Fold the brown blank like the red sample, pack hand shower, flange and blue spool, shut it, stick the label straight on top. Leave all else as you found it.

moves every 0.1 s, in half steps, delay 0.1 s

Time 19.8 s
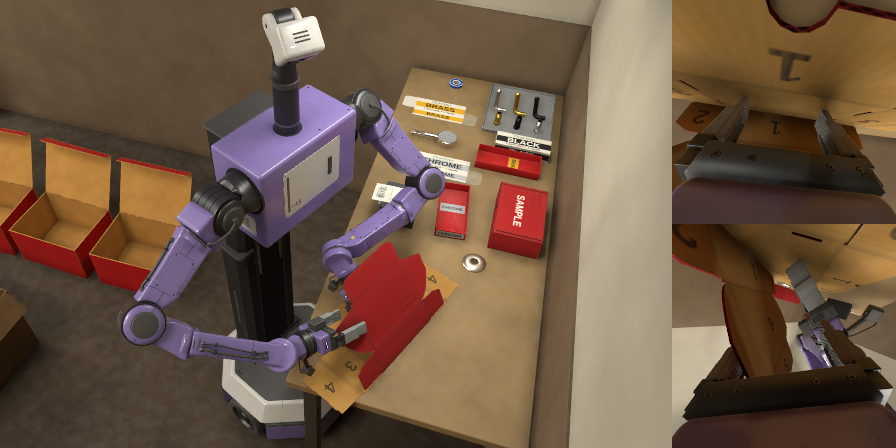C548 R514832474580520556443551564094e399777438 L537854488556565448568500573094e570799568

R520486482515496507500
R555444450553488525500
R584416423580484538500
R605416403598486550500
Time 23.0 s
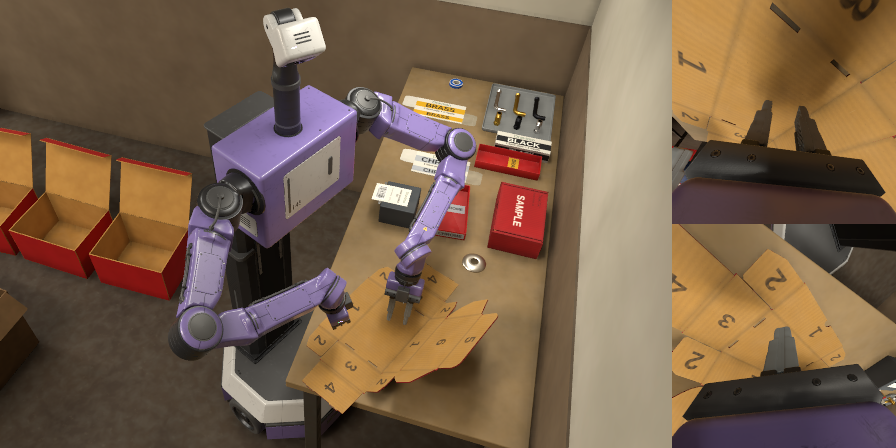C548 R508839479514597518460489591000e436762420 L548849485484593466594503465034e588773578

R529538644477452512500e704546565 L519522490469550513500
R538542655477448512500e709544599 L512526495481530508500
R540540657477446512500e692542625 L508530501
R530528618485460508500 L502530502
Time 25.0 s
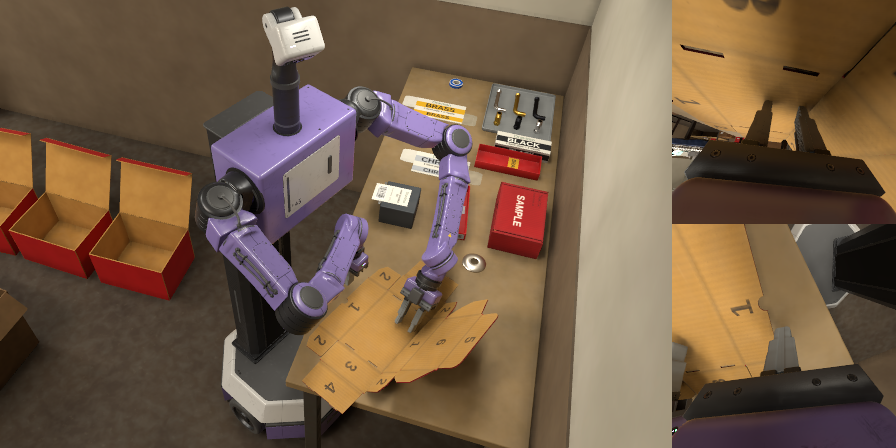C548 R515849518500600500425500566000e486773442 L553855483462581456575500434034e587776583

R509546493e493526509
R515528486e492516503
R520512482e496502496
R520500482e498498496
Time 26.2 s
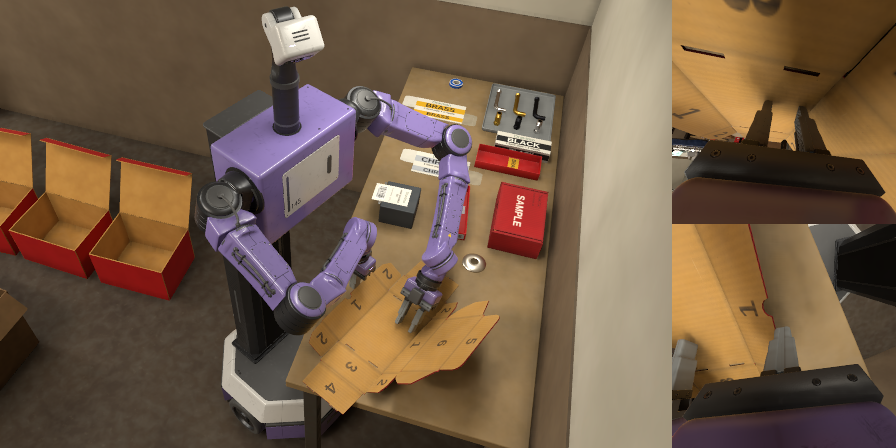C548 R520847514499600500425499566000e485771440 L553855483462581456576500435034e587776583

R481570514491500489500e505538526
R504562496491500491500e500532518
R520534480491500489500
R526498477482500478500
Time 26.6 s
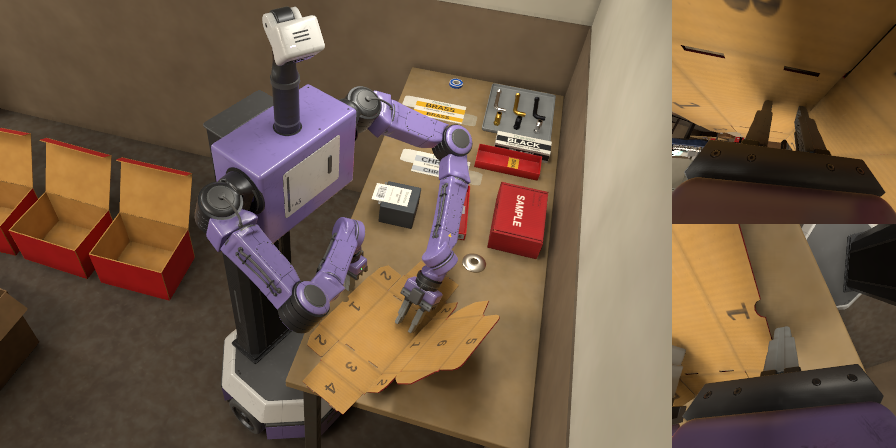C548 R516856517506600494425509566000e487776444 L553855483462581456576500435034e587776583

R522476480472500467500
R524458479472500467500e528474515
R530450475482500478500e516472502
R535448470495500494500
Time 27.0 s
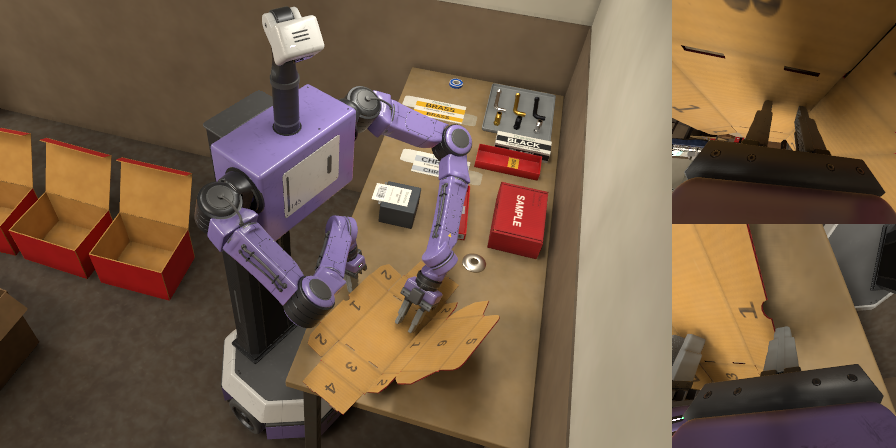C548 R519854514521596481428528563000e490773447 L553855483462581456576500435034e587776582

R538452464507500507500
R537460452516500516500
R534472438520500522500e452476443
R526486423523500524500e437490440
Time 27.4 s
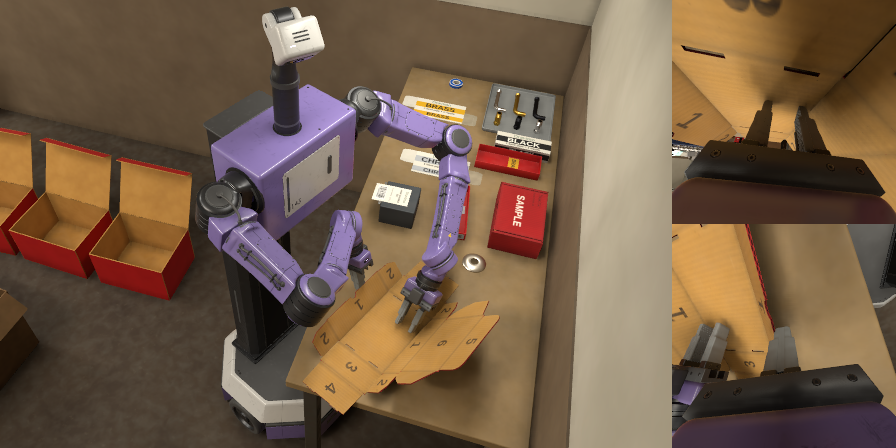C548 R524845510520596482427527563000e489768443 L553855483462581456576500435034e587776583

R521496415521500524500e438494446
R517508414518500522500e441498454
R517518416516500520500e450502465
R520534420512502515500e457512476
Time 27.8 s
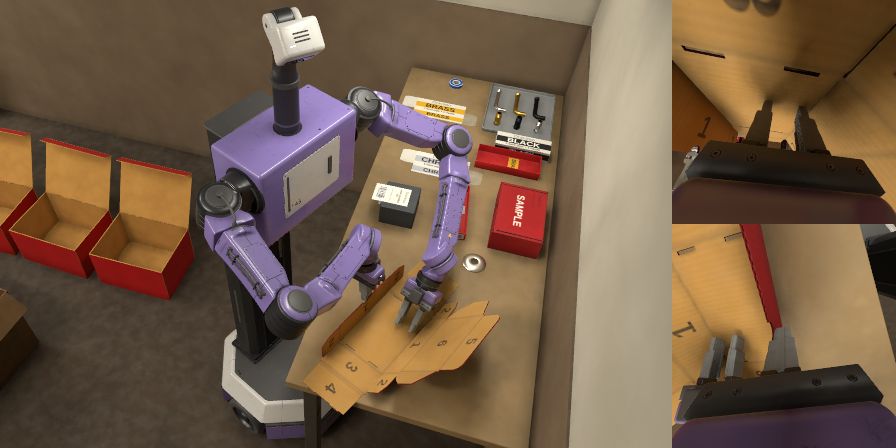C548 R527843498507600494425509565000e479766434 L553855483462581456576500435033e587776583

R521544429507502509500
R515538450
R503518472
R469488487
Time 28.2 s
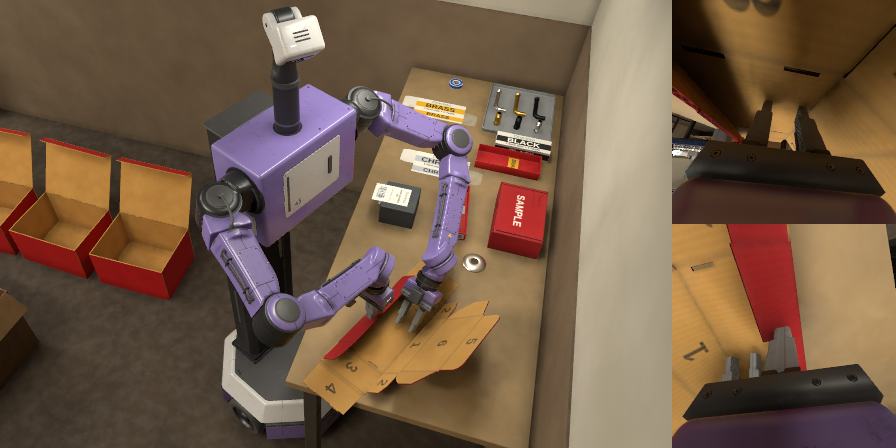C548 R530848488500600501425500566000e474768431 L553855483462581456576500435033e587776583

R431466497e463476472
R398466509498500498500e448478467
R383478514497504494500e436490468
R386500504505526487500e404504466
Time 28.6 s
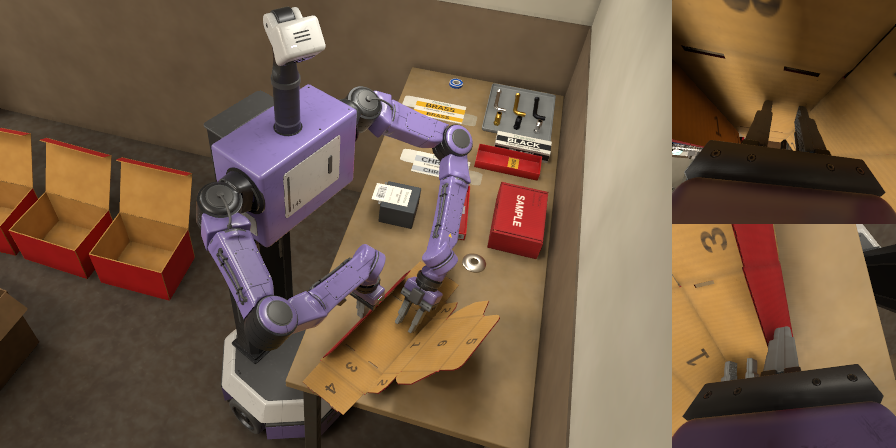C548 R522844488501600500425501566000e469765427 L553855483462581456576500435033e587776583

R398512488516556482500e364514466
R415518471530586475500e314516471
R428516461537598472500
R452510467528574479500
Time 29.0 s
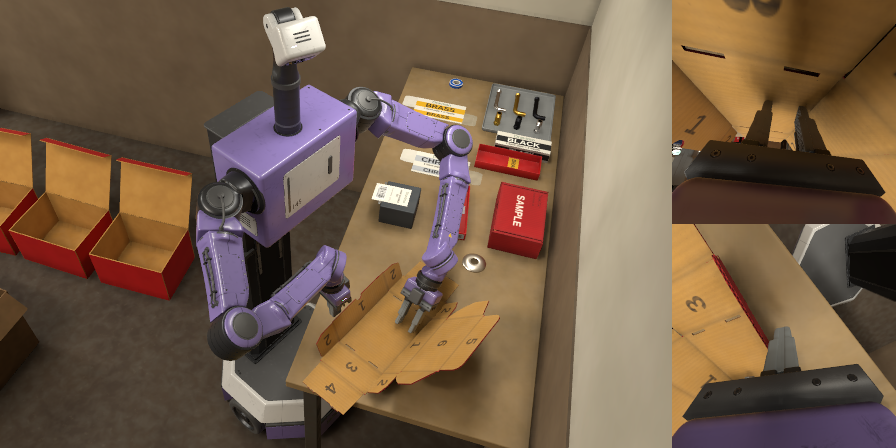C548 R504845488511599505444502583000e448767421 L553855483462581456576500435033e587776583

R478504480517540488500
hold
hold
R504502498500500502500
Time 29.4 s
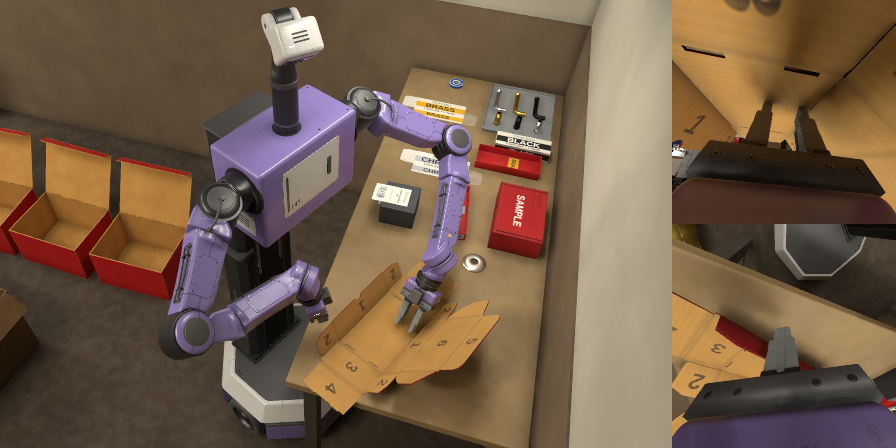C548 R497846484524596512474495597000e428766421 L553855483462581456576500435033e587776583

hold
hold
R494512481519536492500
R484522463538574482500
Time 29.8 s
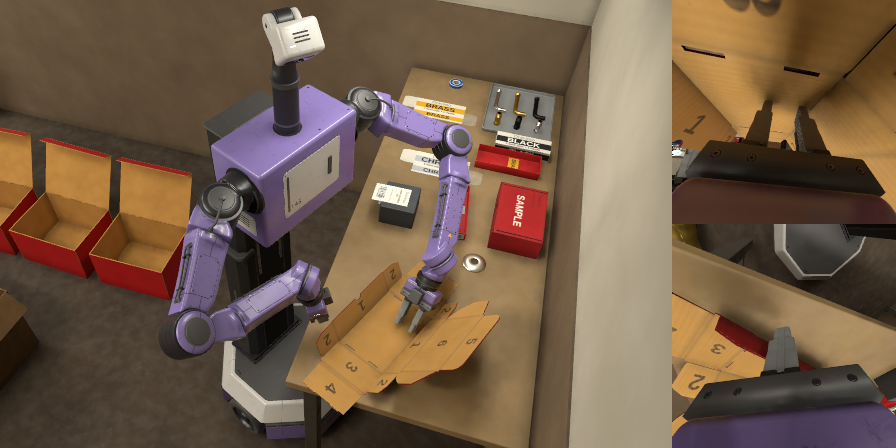C548 R497846484523597512475495597000e428766421 L553855483462581456576500435033e587776583

R474530446554604476500
R472528439558608474500
R485526437550592479500
R506522439539568486500
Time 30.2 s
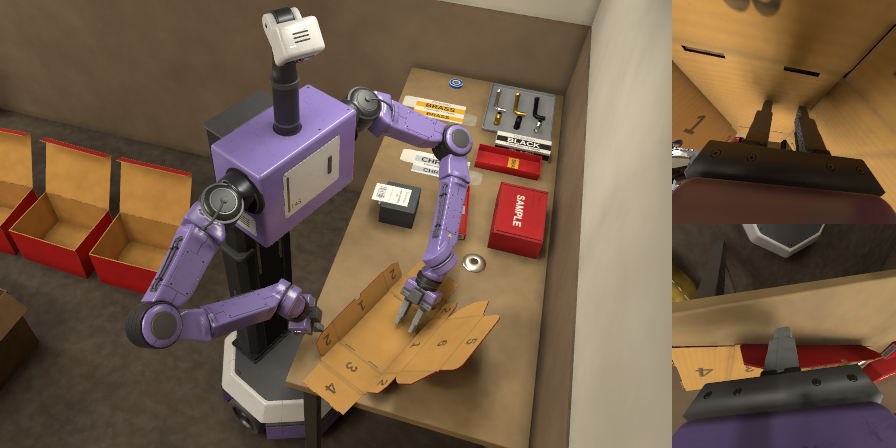C548 R494850477542589519520471593000e409763426 L553855483462581456576500435033e587776583

R530516441526540495500
R548510443517518504500
R561504449513506511500
R568496459514500515500
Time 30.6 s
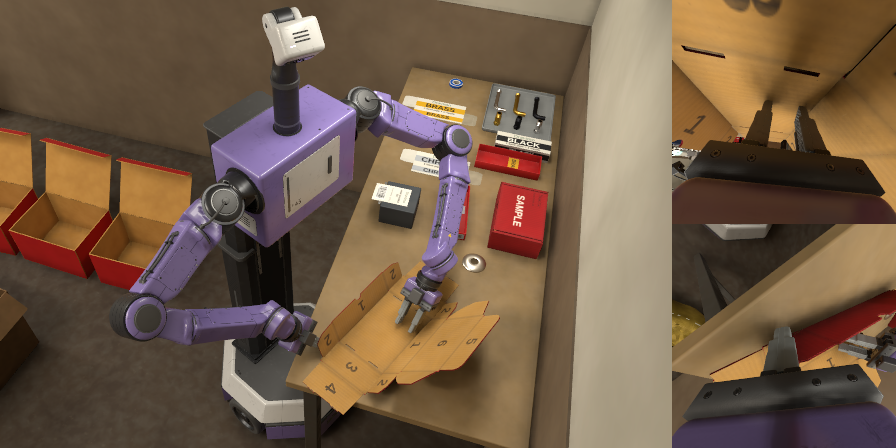C548 R497853467553583520545453576000e404761428 L553855483462581456576500435033e587776583

R572490476516500518500e568510473
R574486494518500520500
R572486519523500526500
R566486535525500528500
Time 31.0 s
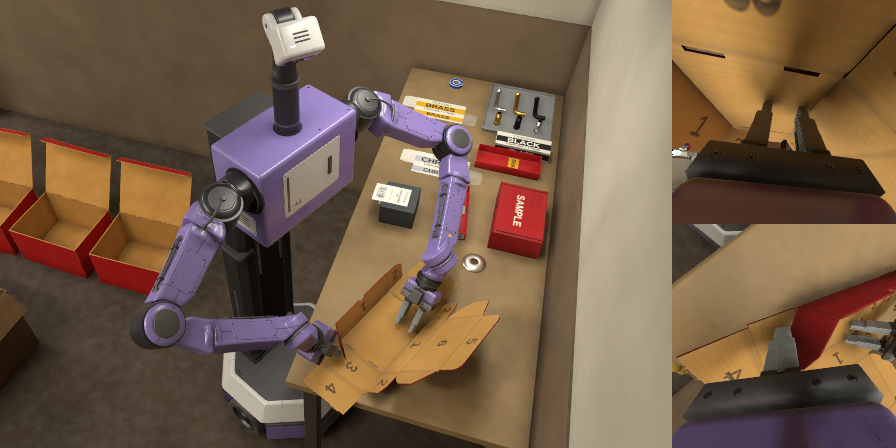C548 R508852463545585527550451571000e416762423 L553855483462581456576500435034e587776583

R556490553520500522500
R543496562511500513500
R526506572e552522501
R511512571e537526504
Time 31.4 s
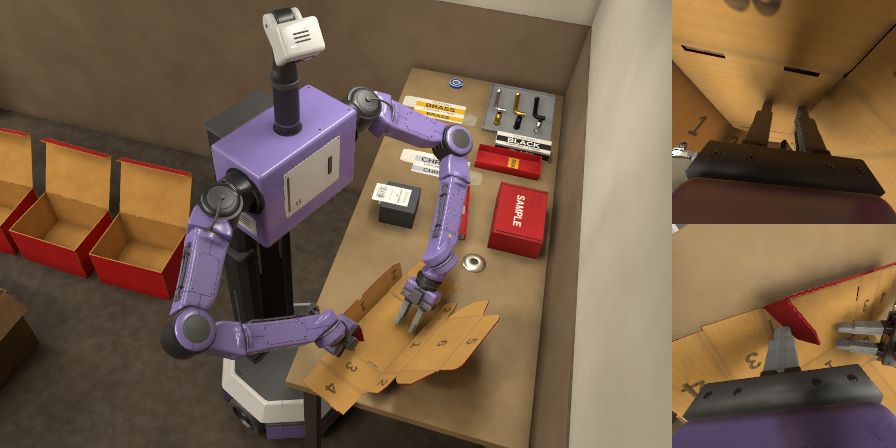C548 R517850470533587537556450566000e431764420 L553855483462581456576500435034e587776583

R503512552
hold
R503504506
R501502492
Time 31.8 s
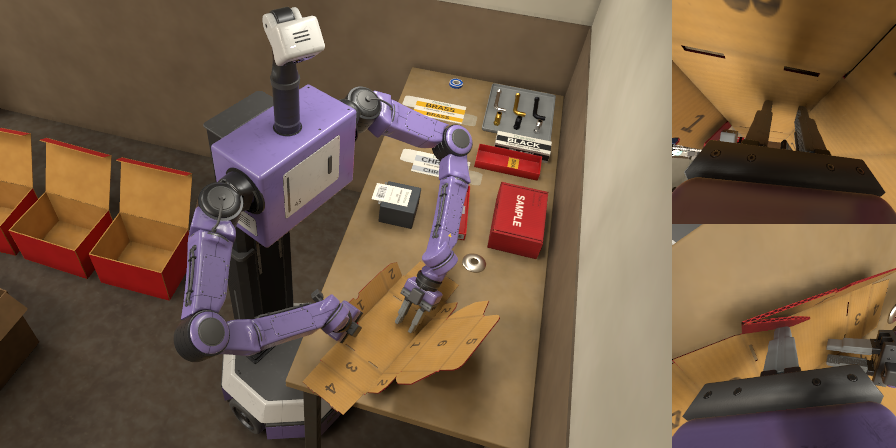C548 R519851480533587537557450566000e436767421 L553855483462581456576500435034e587776583

R495494456500500498500
R488486419497502494500
R462484403494508481500
R444486405491512469500
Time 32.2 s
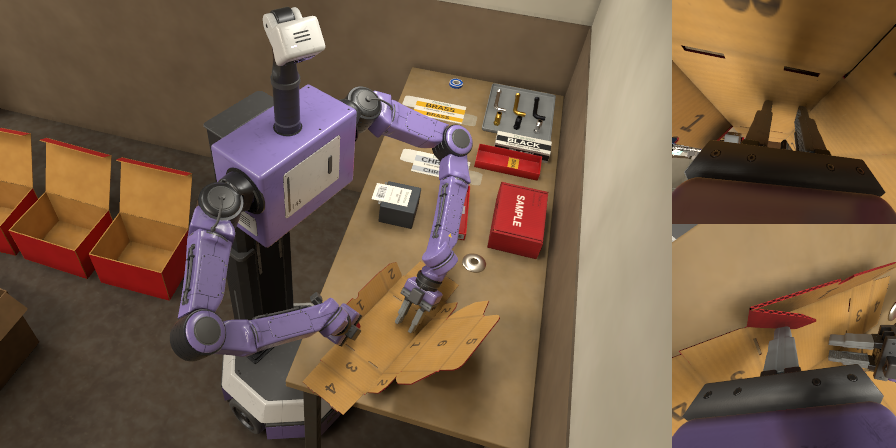C548 R518850475534586537556450566000e432765421 L553855483462581456576500435034e587776583

R453488398496516478500
R487484379506518495500e443476512
R532480362514522515500e506484495
R562480357515524525500e549494485
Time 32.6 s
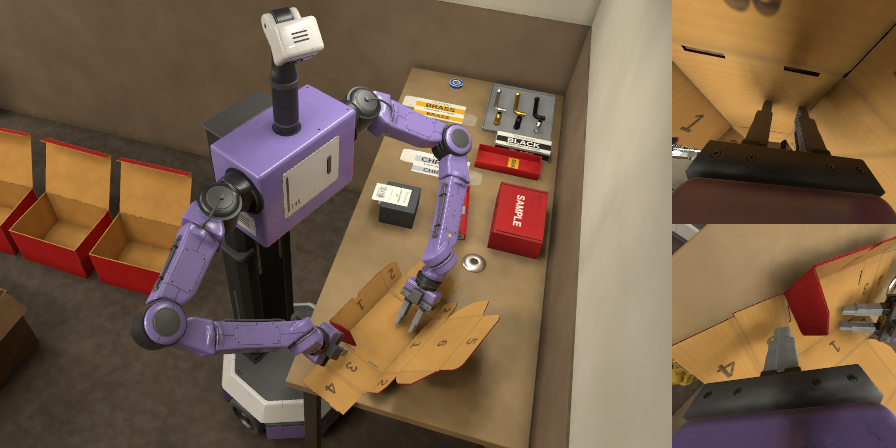C548 R510847458547582531555445563000e415760423 L553855483462581456576500435034e587776583

R586478362505526528500
R599482371495526527500
R602498397488526521500
R593518428490524515500
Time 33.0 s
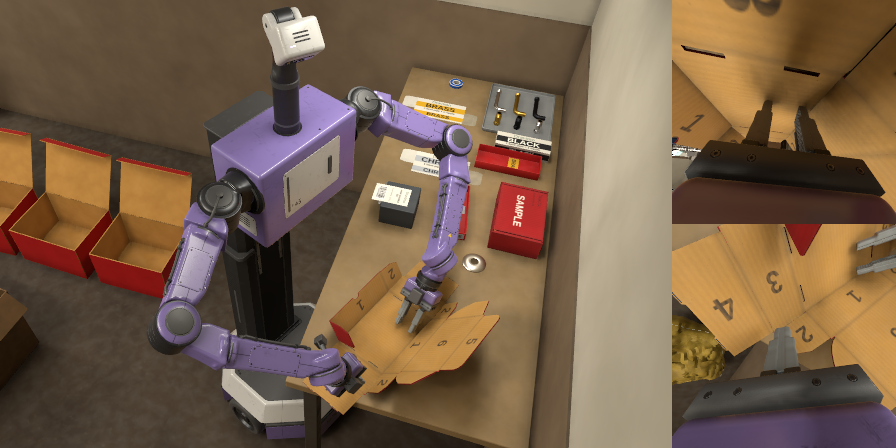C548 R522844435539587529571451551000e426758420 L553855483462581456576500435034e587776583

R575544470493520509500e583522501
R556556500496518502500
R527544527502514496500
R500518540505514489500
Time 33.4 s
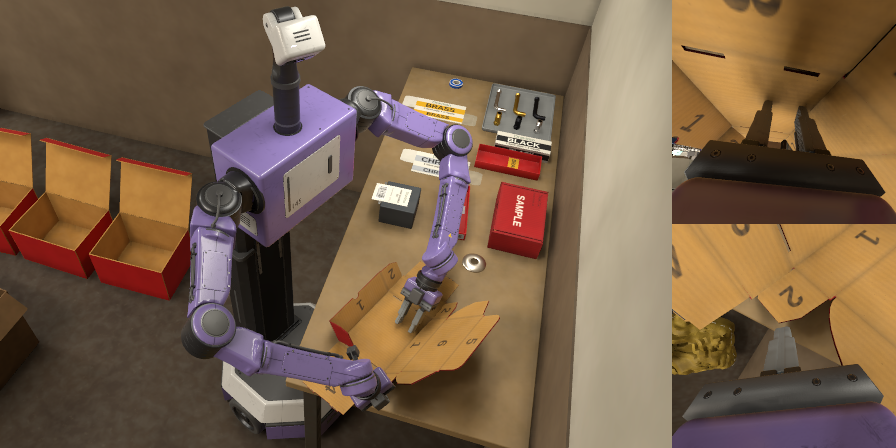C548 R536848426536591521580458544000e441760419 L553855483462581456576500435034e587776583

R477494549508512481500
R464484556511512475500
R460486564515510468500
R467488570518508464500
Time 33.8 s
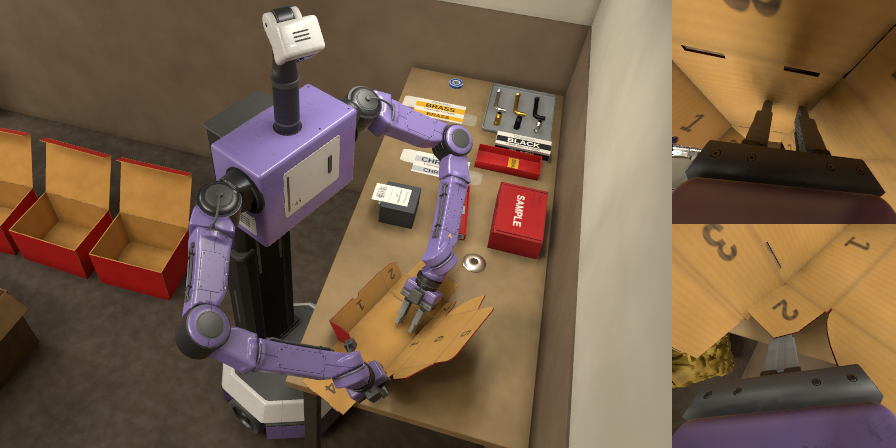C548 R534848433546586520579450536000e435760419 L553855483462581456576500435034e587776583

R480492575515504468500e439518512
R496496577510502479500
R514498573505500489500
R531502569
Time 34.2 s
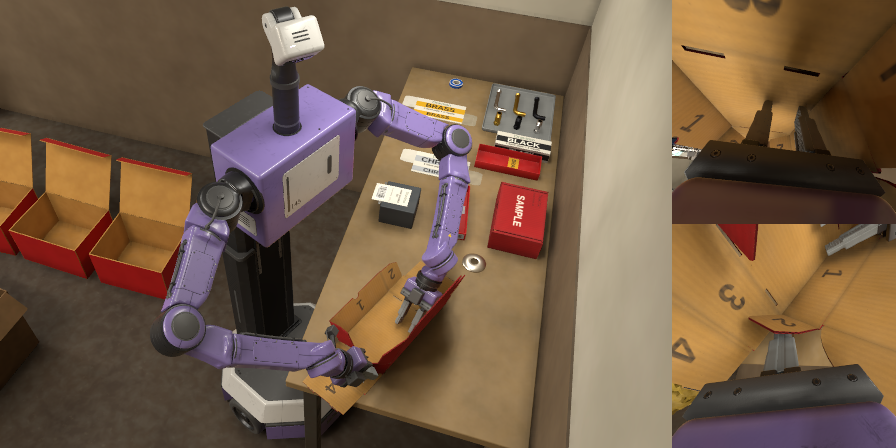C548 R529846445562575524569434528000e424762421 L553855483462581456576500435034e587776583

R548508559502500500500
R559514548500500504500
R566522533499500506500
R567528521497500508500
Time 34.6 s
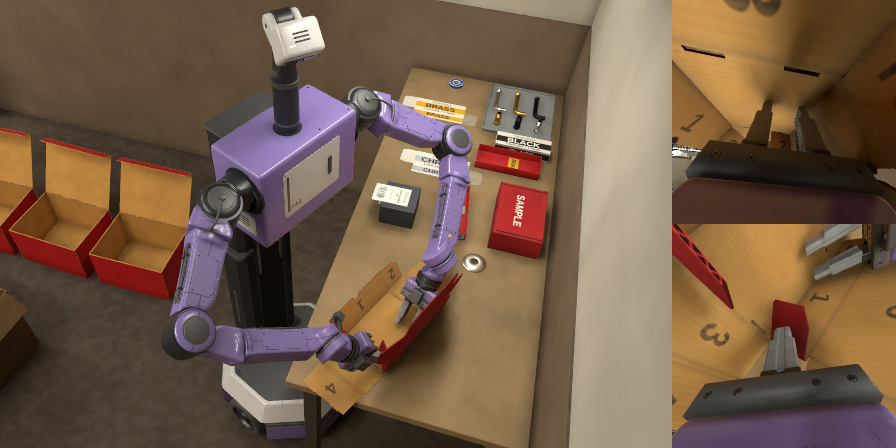C548 R535847456563574525568433528000e430766421 L553855483462581456576500435034e587776583

R549522511
R526514503498500504500
hold
R497502494
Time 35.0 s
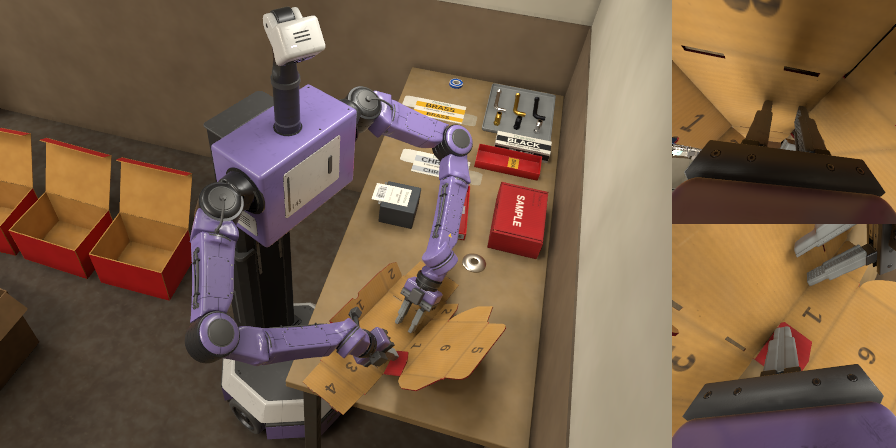C548 R544850459560576524571435529000e441769422 L553855483462581456576500435034e587776583

R476488486502500498500
R453476477503498494500
R437470458503494494500
R436476444502488498500e431460495
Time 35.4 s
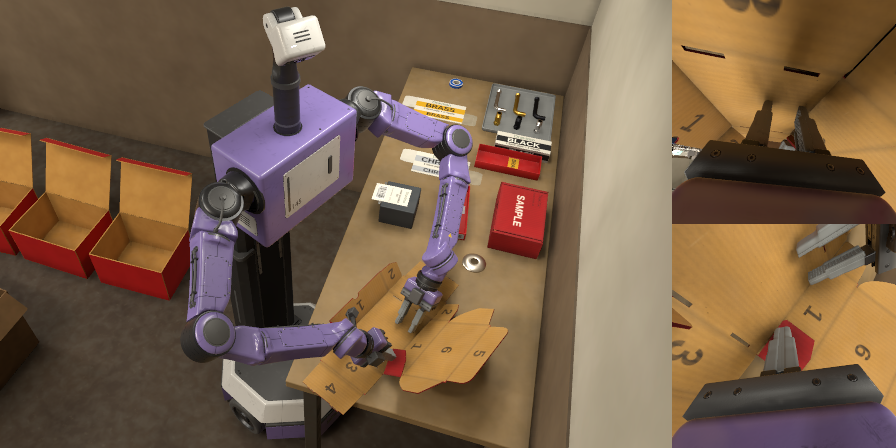C548 R541848458561576524570435529000e437768421 L553855483462581456576500435034e587776583

R450488427498480504500e453466497
R470498423497474508500
R488500441499478506500
R499500468500486502500
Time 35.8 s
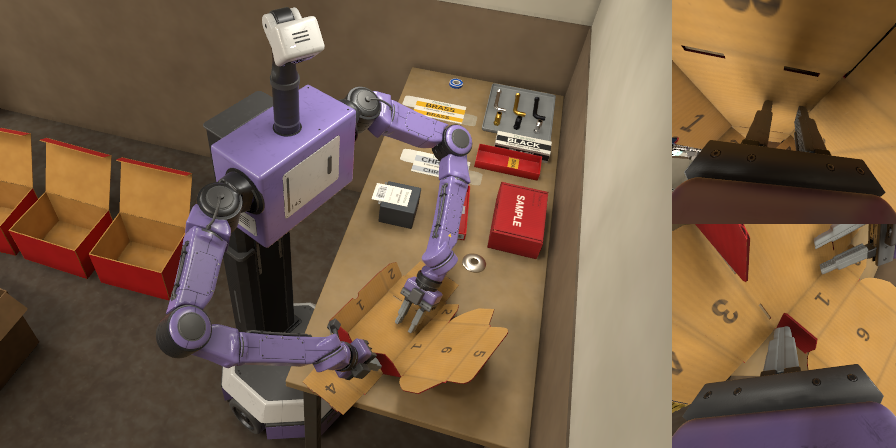C548 R531845447558576530567435536000e427762420 L553855483462581456576500435034e587776583

hold
hold
hold
hold
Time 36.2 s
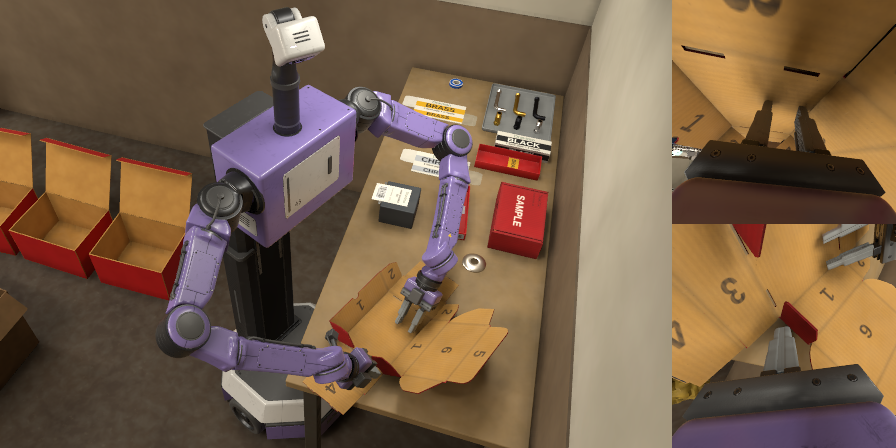C548 R530845444555576533565436540000e427762420 L553855483462581456576500435034e587776583

R480472504482464500540 L498508502502500498467
R457442512464426498540 L501490508504496500500
R444418520449396495540 L514478539515474510500
R447420528447388497534e486464497 L528468576527448523500e508462574
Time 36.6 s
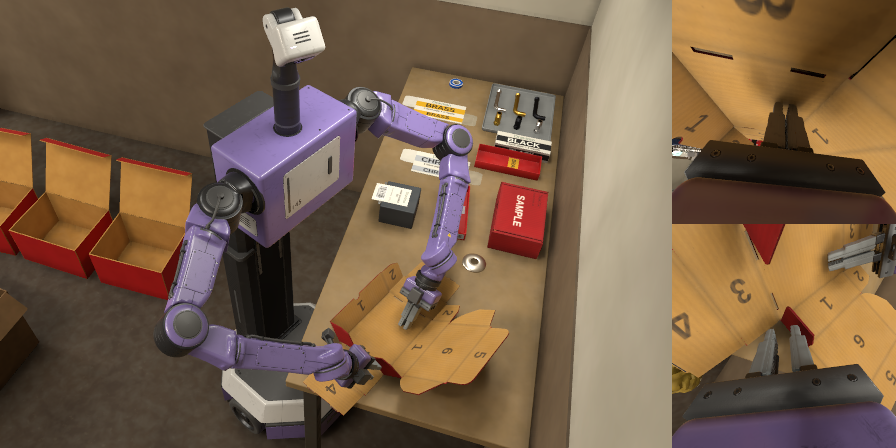C548 R527841444550579535558439555036e425759420 L553855484463582457576500435000e588775583

R464434540447386497500e517474494 L534470613536426533500e503454606
R484452556446384502500e553480490 L534476631538418536500e492454617
R509474567446384502500e595484488 L528486636538414536500e482454620
R530490573446384504500e626486491 L526494634538414536500
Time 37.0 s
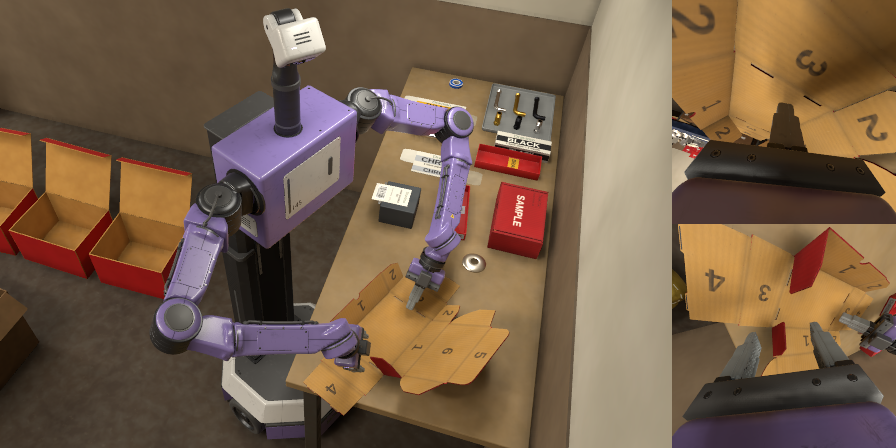C548 R520829450528590535506462592070e426754419 L558850499465584458592522467000e589769598

R540506574446384504500e645490501 L520502635538414536500
R542518572448390505500e648492513 L512506632534416533500
R537534563458414502500e625508521 L486512620519422524500
R531548551472442501500 L460516601503432512500
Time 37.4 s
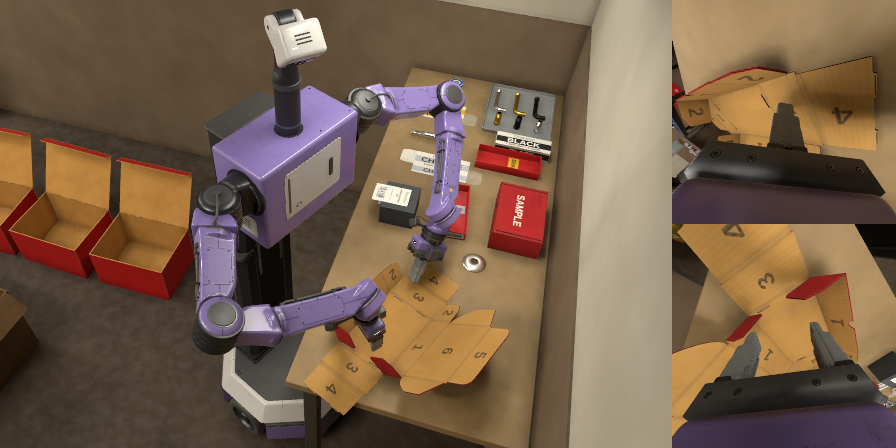C548 R526829462508598516444491582070e448752419 L562849522469586459588542521000e583761618

R520558534486470499500 L443516572492448501500
R510558519 L441512548487462495500
R507554509 L443510532487472493500
R507556505 L449510527487476493500
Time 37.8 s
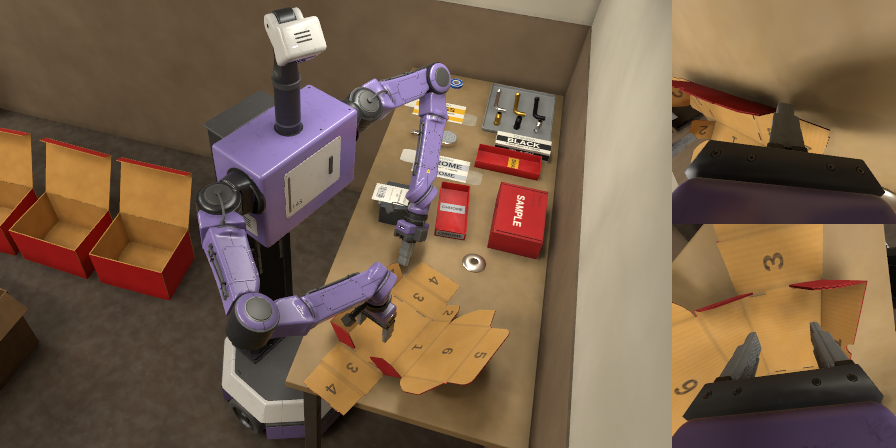C548 R530837470504600505424500565070e462756422 L555851536481584450574546549000e574755631

R507570509e516544514 L462506518489484495500
R507588509e518554518
R505584510e516552518 L494500503498498498500
R504566504e512538515
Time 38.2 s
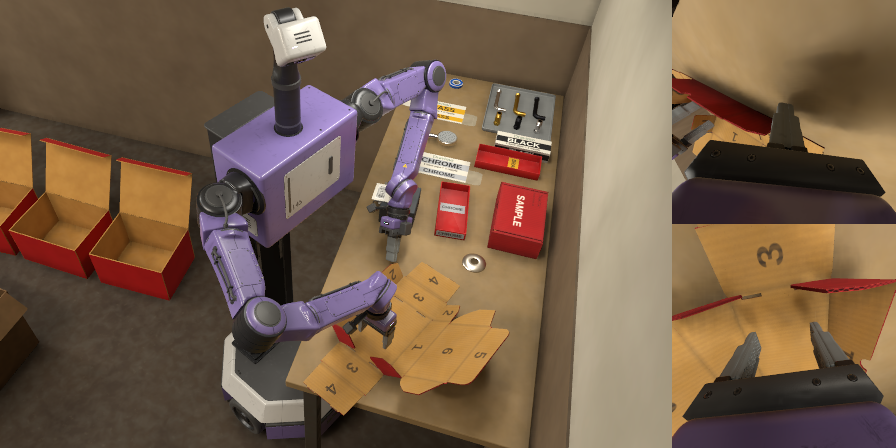C548 R532849471504600505424500565070e465762425 L547853540489581443569547554000e572754633

R502546502e505526510
R500534500e503520508
R498528500
hold
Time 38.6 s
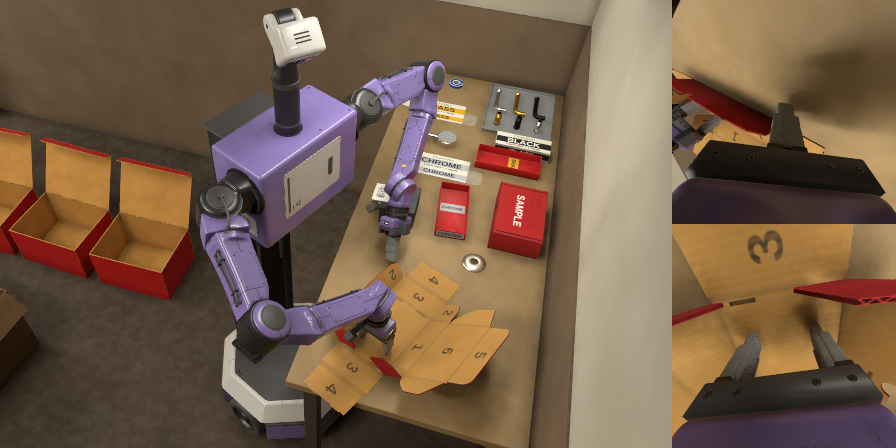C548 R532857472504600505424500565070e467767427 L547852540490581443570547554000e572754633

hold
hold
hold
hold
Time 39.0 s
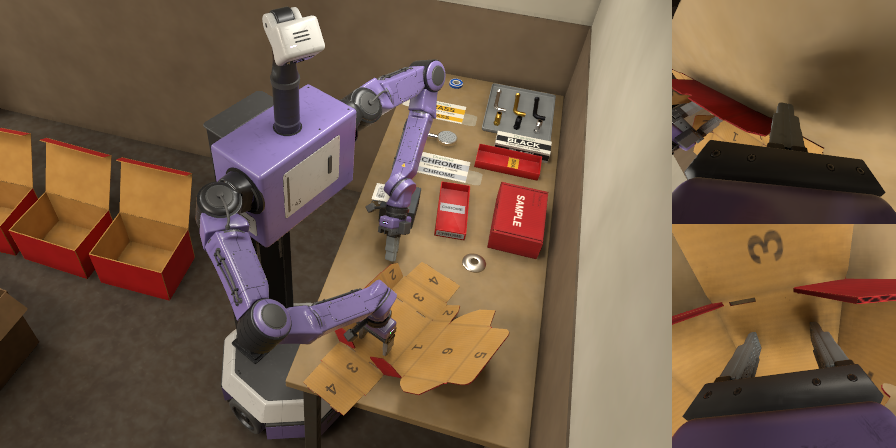C548 R532857472504600504424500565070e467767427 L547853540490581443570547554000e572754633

hold
L504502496
L506502495
hold
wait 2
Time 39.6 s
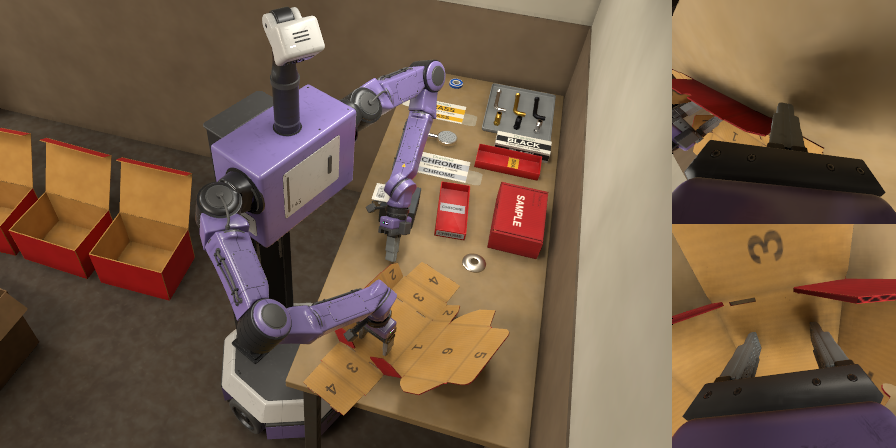C548 R532857472504600504424500565070e467767427 L547853540490581443570547554000e572755633

L490504463
L483508431500502500500
L500508418
L527504429
L548498443502500502500
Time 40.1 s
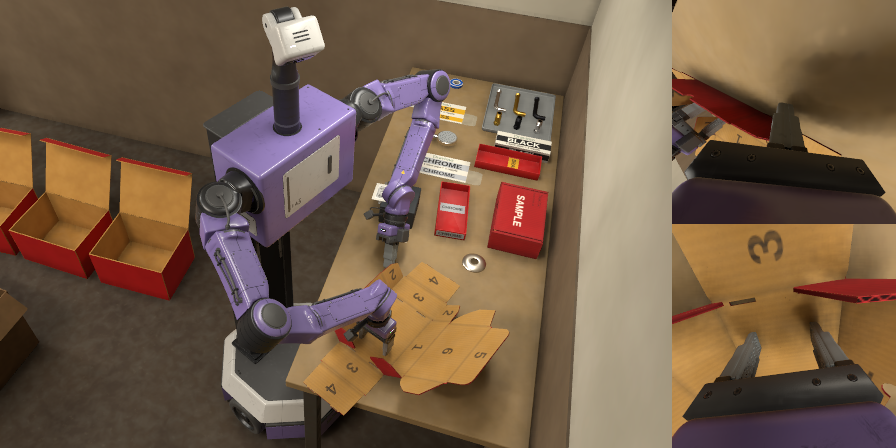C548 R532857472504600504424500565070e467767427 L545854532489581443570547554000e577761627

L551494446505500506500
L546488443509500511500
L534484438514500517500
L519482436520500522500e534504436
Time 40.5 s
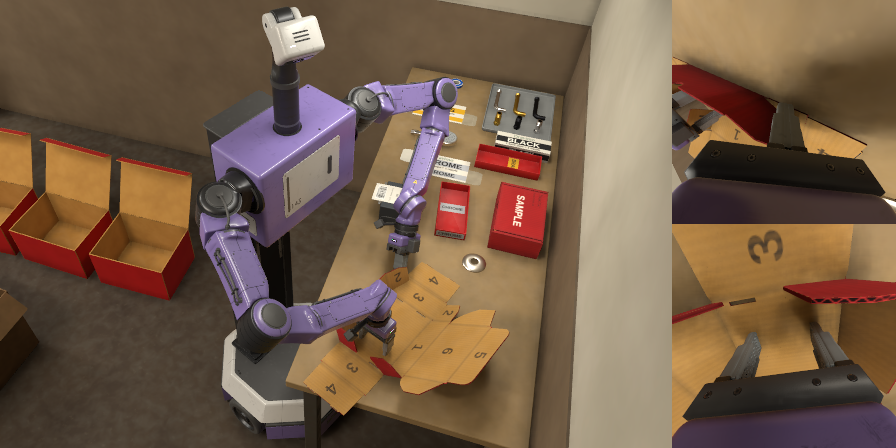C548 R532857472504600504424500565070e467767427 L553853523487582444569548555000e581762620

L503480435523500526500
L483482435527500531500
L468486439525498532500
L452492447520500522500
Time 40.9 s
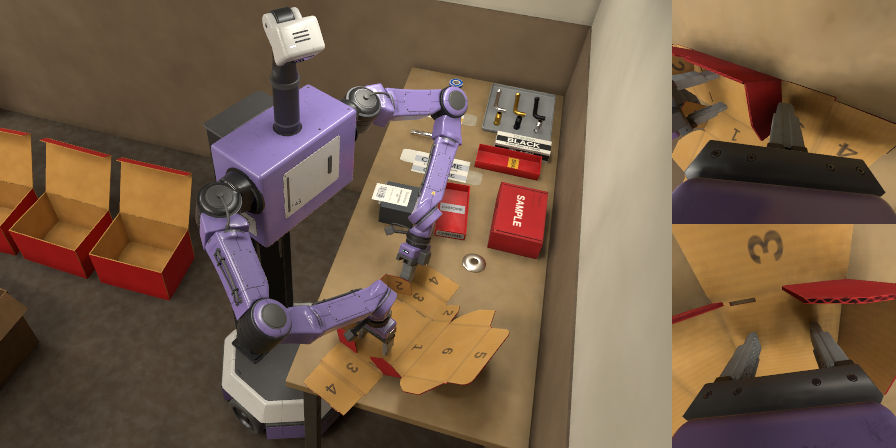C548 R532857472504600504424500565070e467767427 L554850512476586455562549561000e587763608

L443500456
L436510466502500504500
L437516478
L454514487
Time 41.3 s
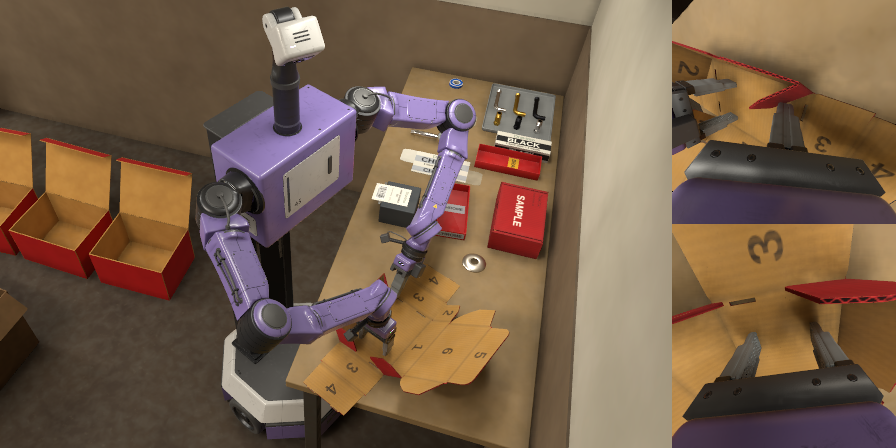C548 R532857472504600504424500565070e467767427 L545849505468587463558549565000e590764595

hold
hold
L508502501
L541492512498498500500
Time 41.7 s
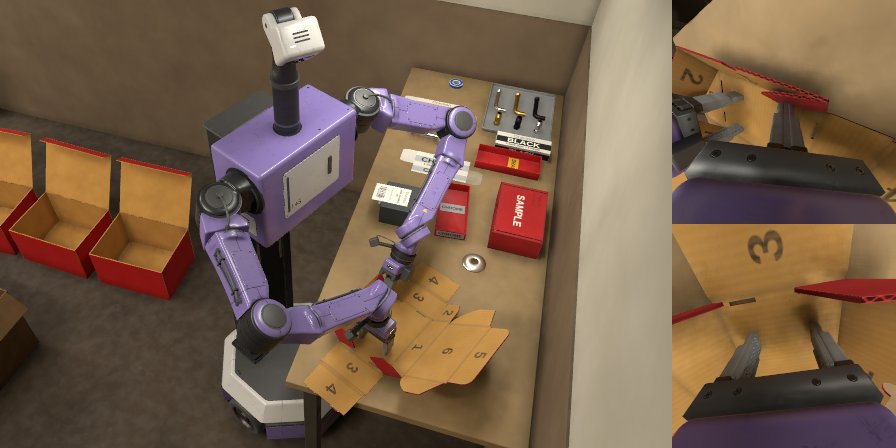C548 R532857472504600504424500565070e467767427 L539850503467587462557550565000e590767592

L575482526494496497500e493476567
L590480553479492490500
L586486572468488485500
L599492558479484494500
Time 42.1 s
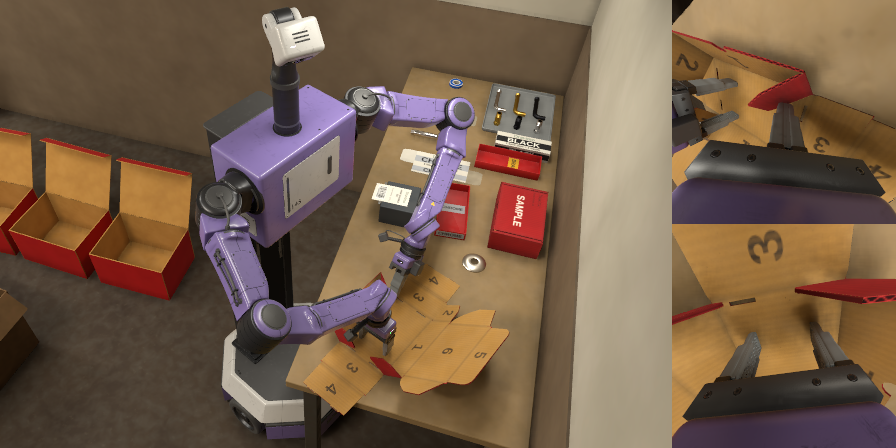C548 R532857472504600505424500565070e467767427 L548848507470586458557552564000e589763601

L623490523499482506500
L647486481516480516500
L656484452524478518500e525490447
L653480428527474507500e532496420
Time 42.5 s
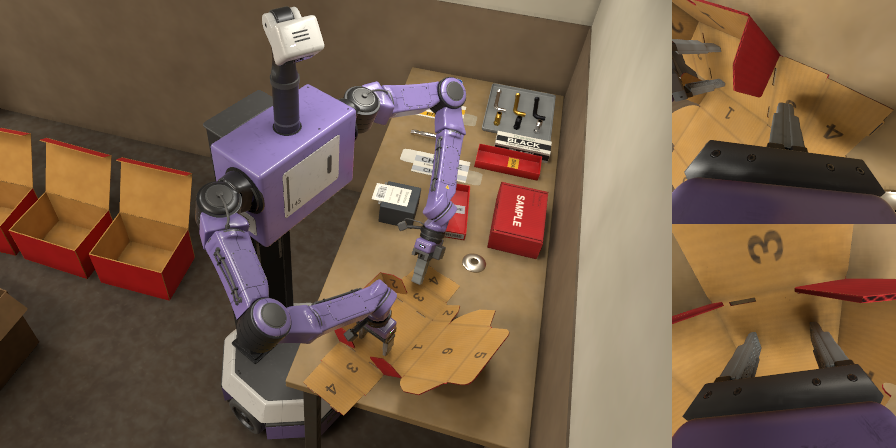C548 R532857472504600504424500565070e467767427 L567846514475583450551555566000e586758613

L642482415526472499500
L616498412523474492500
L582520419517476492500
L543548431510480495500
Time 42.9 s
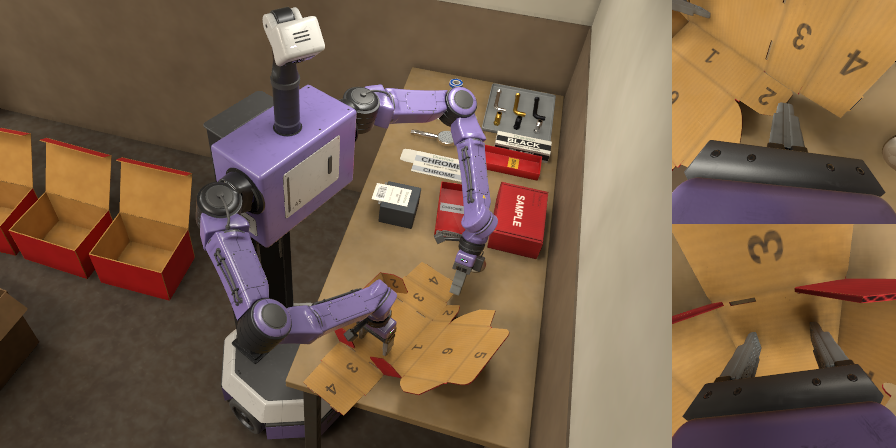C548 R532857472504600504424500565070e467767427 L591843502480589459538546580000e591757598

L510566445502484498500e501530436
L484554465496486500500e497530470
L466528485490488501500
L454496507482486504500
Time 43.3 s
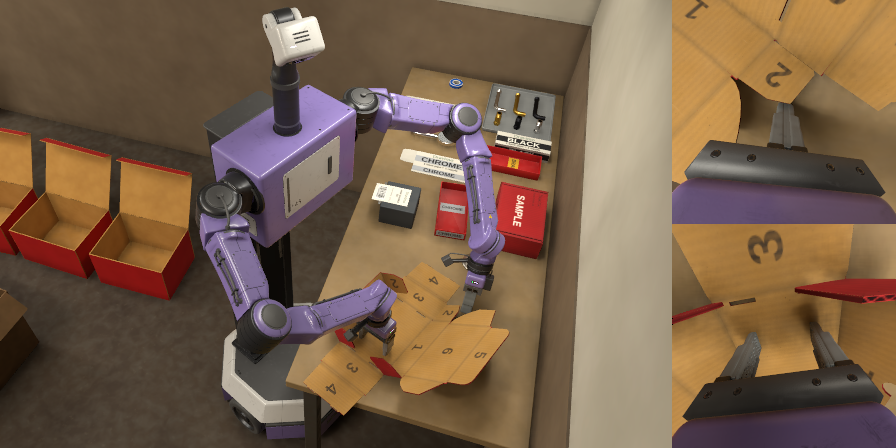C548 R532857472504600504424500565070e467767427 L595851492485591460531542585000e592761586

L444478520475488509500
L432476525467490511500
L426478524463492512500
L421484510467494509500
